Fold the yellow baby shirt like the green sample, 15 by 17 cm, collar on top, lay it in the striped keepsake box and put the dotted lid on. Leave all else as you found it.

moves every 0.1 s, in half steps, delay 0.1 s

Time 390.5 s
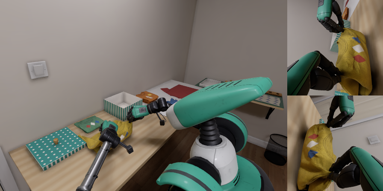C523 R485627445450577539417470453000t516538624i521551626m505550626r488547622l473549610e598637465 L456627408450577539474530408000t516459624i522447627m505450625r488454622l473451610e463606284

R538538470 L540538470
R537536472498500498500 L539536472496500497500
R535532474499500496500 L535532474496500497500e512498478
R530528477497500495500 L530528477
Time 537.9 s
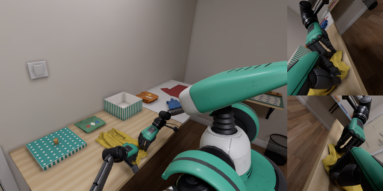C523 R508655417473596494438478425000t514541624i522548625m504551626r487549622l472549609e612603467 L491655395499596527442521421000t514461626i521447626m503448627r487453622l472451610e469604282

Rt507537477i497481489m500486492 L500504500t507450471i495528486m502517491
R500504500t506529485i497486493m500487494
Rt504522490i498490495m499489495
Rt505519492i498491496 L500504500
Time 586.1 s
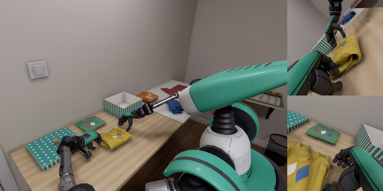C523 R473650459468593485426485565056t515512624i522582625m504583625r487583622l472585609e586578466 L439650416508591542454540421022t515472624i521435625m504435625r488435622l472433609e464604308

R510488504506502501500 L495494485
R507484497508502501500 L496494489
R507484493508502503500 L497496491
R510480488508502503500
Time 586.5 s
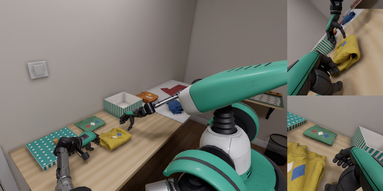C523 R475647460466593489427481565057t515511624i522582625m504583625r487583622l472585609e588577467 L438649413508591542454540421022t515472624i521435625m504435625r488435622l472433609e464603305

R513478484510502504500
R514474480511502504500 L500498498
R516474476511504504500
R517476475513504504500e502488498
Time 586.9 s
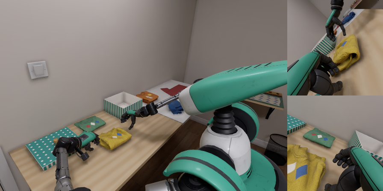C523 R477643457463593496428474565057t515511624i522582625m504583625r487583622l472585609e591577467 L438649412508591542454540421022t515472624i521435625m504435625r488435622l472433609e464603305

R517480475513502504500 Le498492500
R514486476514502502500
R514490478513502504500
R511496473513502504500
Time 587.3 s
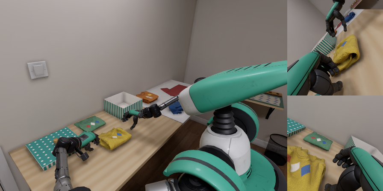C523 R480638453461592506431466564057t515511624i522582625m504583625r487583622l472585609e591575467 L438649412508591542454540421022t515472624i521435625m504435625r488435622l472433609e463602305

R507500471513502504500
R504502464513502504500
R501504460513502504500
R496504455513502504500 L500498498
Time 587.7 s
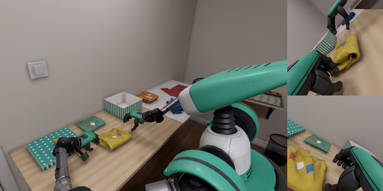C523 R482638447458589515433458561057t515511624i522582625m504583625r487583622l472585609e588576467 L438649412508591542454540421022t515472624i521435625m504435625r488435622l472433609e463602305

R494504452513502504500e450500485
R492506452513502504500e445500480
R490506456513500504500
R487508457513500504500
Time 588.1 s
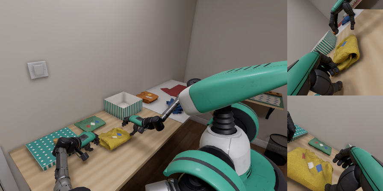C523 R481639438455586525435450557057t515511624i522582625m504583625r487583622l472585609e578577464 L438649412508591542454540421022t515472624i521435625m504435625r488435622l472433609e463602305

R488508463511502504500
R487508469510502504500
R488508476510500504500
R489512482508500503500e469506482
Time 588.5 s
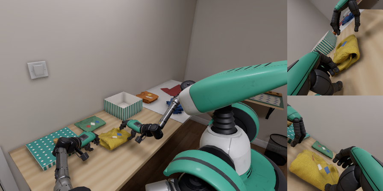C523 R478640431453582532437443553057t515511624i522582625m504583625r487583622l472585609e569579460 L438649412508591542454540421022t515472624i521435625m504435625r488435622l472433609e463602305

R490516486508500503500
R490520490508500503500
R489524494506500503500
R491526494506500503500
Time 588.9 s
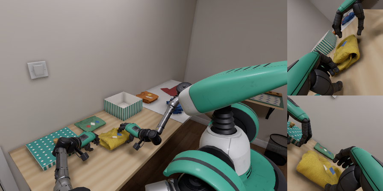C523 R475643428451579537439439550057t515511624i522582625m504583625r487583622l472585609e563581457 L438649412508591542454540421022t515472624i521435625m504435625r488435622l472433609e463602305

R490524496506500503500
R490518496
R492512501502500500500
R491508503
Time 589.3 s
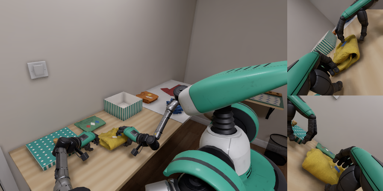C523 R473648427449577539440436548057t515511624i522582625m504583625r487583622l472585609e559585455 L438649412508591542454540421022t515472624i521435625m504435625r488435622l472433609e463602305

R489504504e495498495
R486502508e495496495
R486500512e498496498
R485502514 L500500498
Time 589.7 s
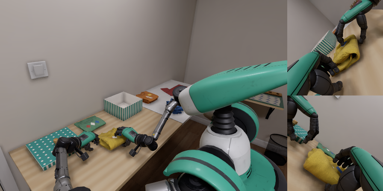C523 R471649428449577540440436547057t515511624i522582625m504583625r487583622l472585609e558585454 L438648412508591542454540421022t515472624i521435625m504435625r488435622l472433609e463602305

R486500512
R490500510
R493498507
hold
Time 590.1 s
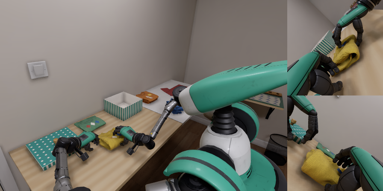C523 R468650430450577540440436547057t515511624i522582625m504583625r487583622l472585609e558586454 L438649412508591542454540421022t515472624i521435625m504435625r488435622l472433609e463602305

hold
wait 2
R500500500t500506500i499495500m500495500r500495500l500496500
R500502500496500497500
R502504500495500493500i500495500m500495500r500495500l500496500
